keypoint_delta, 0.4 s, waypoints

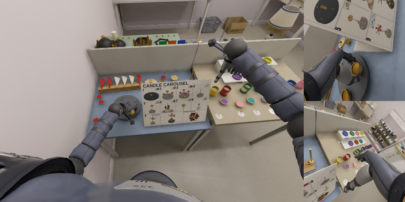R 366 468 482, 0 100 0, 79 0 61, 96, tips 15 -12 123, 21 106 124, 4 106 125, -13 107 122, -28 104 102. L -140 761 436, -16 98 14, -64 0 -77, 38, tips 15 -18 124, 24 -72 126, 6 -71 125, -10 -43 56, -22 -42 51. Base. Head 11 55. Camera 1576, 0 82 57, 100 0 0

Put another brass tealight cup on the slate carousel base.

R500500500 L500509500510500512491501489t501485497i499509498m500505499r500501500l500500500 B500500500
